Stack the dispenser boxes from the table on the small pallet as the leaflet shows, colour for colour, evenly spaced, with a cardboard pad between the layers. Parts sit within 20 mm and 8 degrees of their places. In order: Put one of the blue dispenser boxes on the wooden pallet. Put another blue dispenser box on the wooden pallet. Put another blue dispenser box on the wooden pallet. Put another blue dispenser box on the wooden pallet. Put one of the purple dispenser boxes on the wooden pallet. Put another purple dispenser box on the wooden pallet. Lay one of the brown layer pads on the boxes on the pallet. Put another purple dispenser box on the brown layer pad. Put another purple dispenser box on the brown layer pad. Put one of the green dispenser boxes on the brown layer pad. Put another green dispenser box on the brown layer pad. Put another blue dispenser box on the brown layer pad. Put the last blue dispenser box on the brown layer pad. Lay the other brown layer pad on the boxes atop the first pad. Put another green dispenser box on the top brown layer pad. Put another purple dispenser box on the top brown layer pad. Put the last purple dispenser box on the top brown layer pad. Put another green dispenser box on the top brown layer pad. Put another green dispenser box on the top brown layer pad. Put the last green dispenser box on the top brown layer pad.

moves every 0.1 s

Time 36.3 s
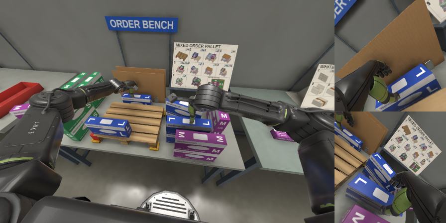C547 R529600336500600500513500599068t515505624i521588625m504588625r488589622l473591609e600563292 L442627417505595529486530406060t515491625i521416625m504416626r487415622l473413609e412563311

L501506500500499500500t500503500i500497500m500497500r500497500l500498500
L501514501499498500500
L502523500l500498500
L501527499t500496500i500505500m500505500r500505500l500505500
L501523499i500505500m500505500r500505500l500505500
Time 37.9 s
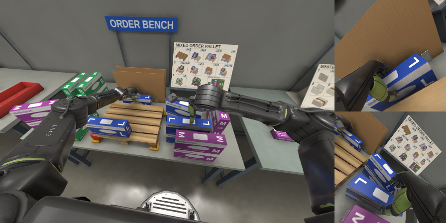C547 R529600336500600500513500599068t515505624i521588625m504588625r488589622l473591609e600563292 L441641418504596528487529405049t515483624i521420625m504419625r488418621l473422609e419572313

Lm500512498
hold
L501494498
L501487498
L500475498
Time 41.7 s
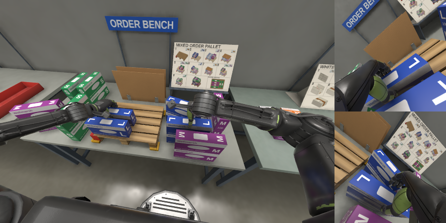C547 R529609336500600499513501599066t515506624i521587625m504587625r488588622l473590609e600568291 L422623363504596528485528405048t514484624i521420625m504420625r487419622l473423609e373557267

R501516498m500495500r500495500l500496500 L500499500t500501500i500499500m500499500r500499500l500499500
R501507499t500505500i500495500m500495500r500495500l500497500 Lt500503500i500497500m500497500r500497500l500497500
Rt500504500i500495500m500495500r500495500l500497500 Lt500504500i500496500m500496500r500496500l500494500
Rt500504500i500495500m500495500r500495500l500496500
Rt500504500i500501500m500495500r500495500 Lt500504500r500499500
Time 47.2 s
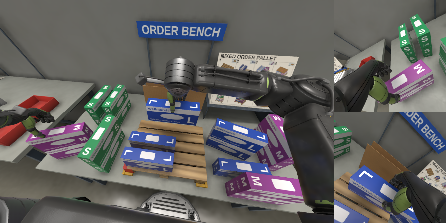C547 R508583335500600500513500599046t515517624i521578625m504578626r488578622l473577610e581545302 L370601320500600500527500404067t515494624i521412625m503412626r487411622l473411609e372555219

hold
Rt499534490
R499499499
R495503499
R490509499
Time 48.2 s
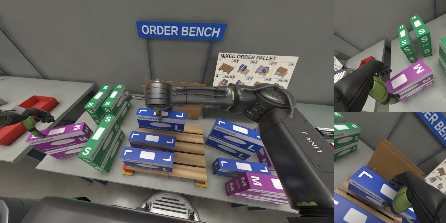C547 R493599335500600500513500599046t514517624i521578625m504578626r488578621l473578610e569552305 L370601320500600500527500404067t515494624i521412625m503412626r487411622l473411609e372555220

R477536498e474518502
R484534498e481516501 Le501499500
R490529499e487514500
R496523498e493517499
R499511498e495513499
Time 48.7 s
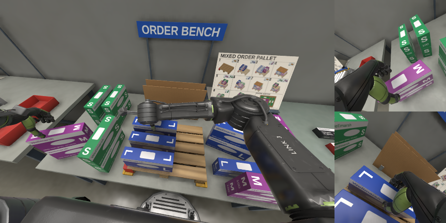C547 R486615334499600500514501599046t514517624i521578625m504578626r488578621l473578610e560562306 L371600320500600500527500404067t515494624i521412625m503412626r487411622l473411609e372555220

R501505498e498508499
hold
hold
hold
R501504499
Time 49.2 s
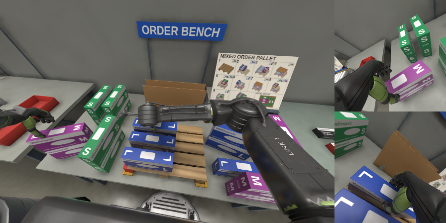C547 R486617334499600500514500599046t514517624i521578625m504578626r488578621l473578610e560564305 L371601320500600500527500404067t515494624i521412625m503412626r487411622l473411609e372555220

R500510498500499500500e498513498
R500512498e498518497
R501510499t500526494i500485498m501491498r500497500e498515497
R502505500t500509499i500495500m500497500r500499500l500499500e499509498
R501500501t500499500i500501500m500501500r500501500l500501500e497501500
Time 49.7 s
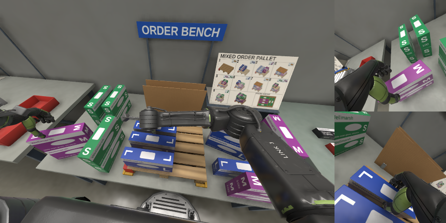C547 R486622334499600500513500599048t515515624i521578626m504578626r488578622l473577610e560571304 L371601320500600500527500404067t515494624i521412625m503412626r487411622l473411609e372555220

Rt500497500i500503500m500503500r500503500l500503500e499500500
Rt500496500i500505500m500505500r500505500l500506500
R501499499t500495500i500507500m500506500r500506500
Ri500503500m500502500r500502500l500504500
R501497499t501497500i500499500
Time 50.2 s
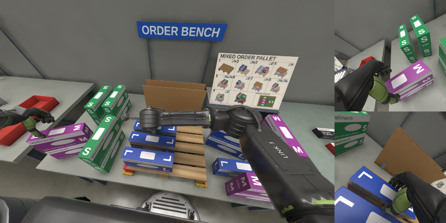C547 R486622335499600500513501599059t515510625i521584626m504584626r488584622l473584610e560571304 L371601320500600500527500404067t515494624i521412625m503412626r487411622l473411609e372555220

R501489498
R502479498t501493500i500504500m500505500r500505500l500506499
R511469498500501500500t500492499l500504500
R523463497500502500500t500495500
R537467496500503500500t499500500l500501500e528481500
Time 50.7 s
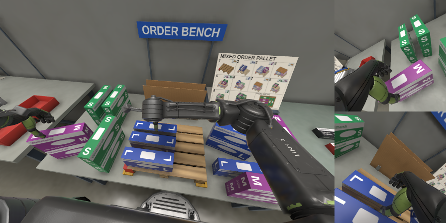C547 R492608334499600500515500599070t515503624i521587626m504588626r488588622l473589609e565566305 L371601320500600500527500404067t515494624i521412625m503412626r487411622l473411609e372555220

R547476495500504500500t500502500
R553484494500505500500
R555488494500505499500t500501500l500501500
R555493494499505499500e545495484
R555495494499505500500e548496479
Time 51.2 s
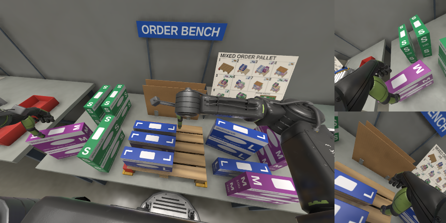C547 R520601331500600500524500597068t515505624i521588626m504588626r488588622l473590609e588561299 L370600320500600500527500404067t515494624i521412625m503412626r487411622l473411609e372555220

R555496494500504500500e547497475
R556498494500504499500e544498472
R556499493500505499500e543499468
R556498493500505500500e540498464
R556498494500505500500e539496460
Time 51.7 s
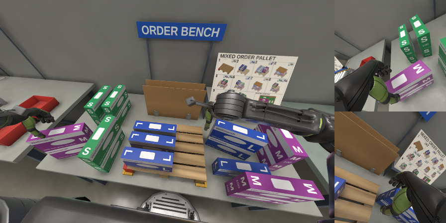C547 R550601328500600501532499595068t515505624i521588626m504588626r488588622l473589609e613560283 L370601320500600500527500404067t515494624i521412625m503412626r487411622l473411609e372555220

R556498494499505500500
R556498493500505500500
R556499493500505500500
R555498494500505499500
R552498494500504499500
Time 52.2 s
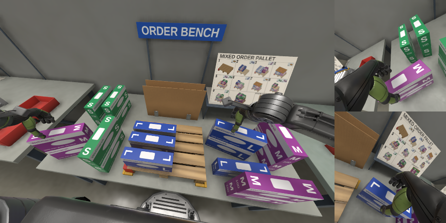C547 R578601325500600500540500592068t515505624i521588626m504588626r488588622l473589609e629559259 L370601320500600500527500404067t515494624i521412625m503412626r487411622l473411609e372555220

R542498496500503500500
R529499497500503500500
R515499498
hold
hold
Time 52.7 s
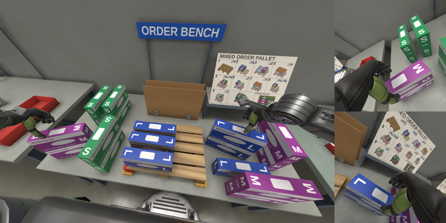C547 R589600324500600500543500590068t515505624i521588626m504588626r488588622l473589609e633558248 L370601320500600500527500404067t515494624i521412625m503412626r487411622l473411609e371555220

hold
hold
R501500500
R500501501
hold
hold
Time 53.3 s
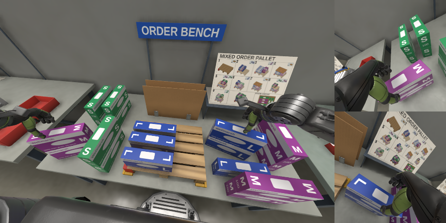C547 R588601325501600500543500590068t515505624i521588626m504588626r488588622l473589609e633558248 L370601320500600500527500404067t515494624i521412625m503412626r487411622l473411609e372555220

hold
R499507500
R498516501500499501500
R499526501
R500529500t500505500i500496500m500495500r500495500l499496500
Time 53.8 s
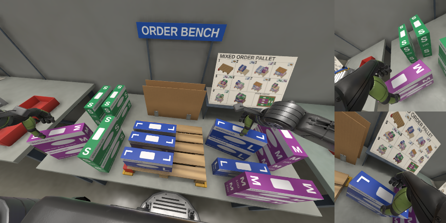C547 R588609325500600500542500591068t515505624i521588626m504588626r488588622l473589609e633560248 L370601320500600500527500404067t515494624i521412625m503412626r487411622l473411609e372555220

R500525499l499496500e500503500
R500517499t500505500i500496500m500495500r500495500l499498500e500503500
R501508500t500505500i500496500m500495500r500495500e500502500
Rt500504500i500496500m500494500r500495500l499503498
Rt500504500i500495500m500494500r500495500l499503498
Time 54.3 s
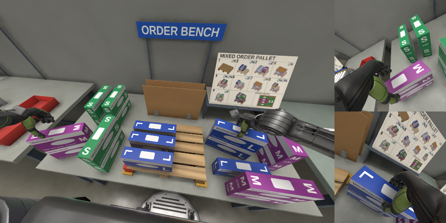C547 R588615325500600500542500591053t515513624i521581626m504580626r488580622l473583611e633561248 L370600320500600500527500404067t515494624i521412625m503412626r487411622l473411609e372555220

Rt500504500i500495500m500494500r500495500l499508498
Rt500499500i500495500m500499499r500495500
Rt500501500i500499500m500499499r500499500
R500498499t501514498i500494499m500496498r500499500l500502499
R500492499t502528495i500489498m500492499r500497499l500499500
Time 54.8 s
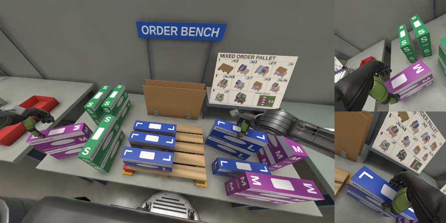C547 R587614325500600500542500591049t516514624i521577626m504578625r488578622l472590609e632561248 L370600320500600500527500404067t515494624i521412625m503412626r487411622l473411609e371555220

R500483500t503536491i499483497m500489498r500495499
R499470503t502534491i499483496l500497501
R495461506t501535491i500480496m500487497
R486459514500499500500i500480496r501495499
R477464521500497500500
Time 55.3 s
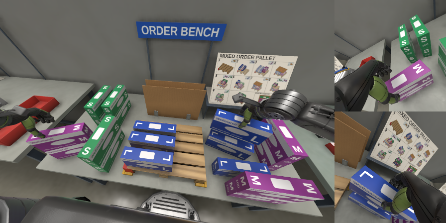C547 R583598329500600500541500591046t516515625i521577626m503577625r488576621l472587610e631557253 L370600320500600500527500404067t515494624i521412625m503412626r487411622l473411609e371555220

R468474528500496500500m501488497
R462485531500496500500e476494547
R458495530500496500500e474496545
R457502528500496500500
R455507524500496500500
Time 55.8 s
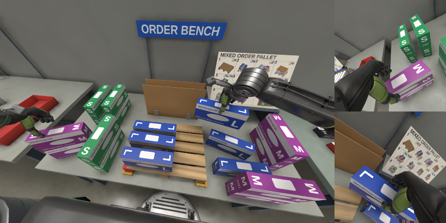C547 R562593344500600499534501594046t516515625i521577626m504577625r488576621l473587610e619555276 L370600320500600500527500404067t515494624i521412625m503412626r487411622l473411609e372555220

R455509522501496500500t500535490i500481496l500501500
R455512519501496500500
R454514516501496501500e466505528
R453514513501496501500
R452513510501496500500t500535490l500501500
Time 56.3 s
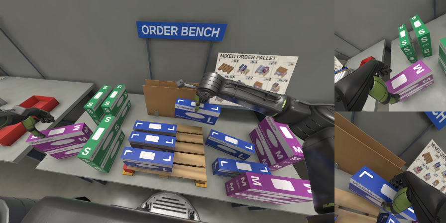C547 R537602354499600500527501596046t516515625i521577626m504577625r488576621l472588610e601559292 L370601320500600500527500404067t515494624i521412625m503412626r487411622l473411609e372555220

R451514506500496500500
R451513504501496500500
R451513501501496500500e463506515
R451513498501495501500e462505513
R451512496501496501500e460506511
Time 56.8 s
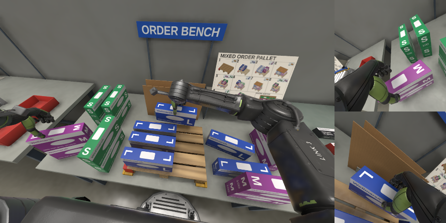C547 R510610355499600500519500598046t516515625i521577626m504577625r488577621l473588610e580563302 L370601320500600500527500404067t515494624i521412625m503412626r487411622l473411609e372555219

R452512494500496500500e458507509
R455511492500496500500e461507506
R461509491e467506503
R472506492501498501500
R482504494
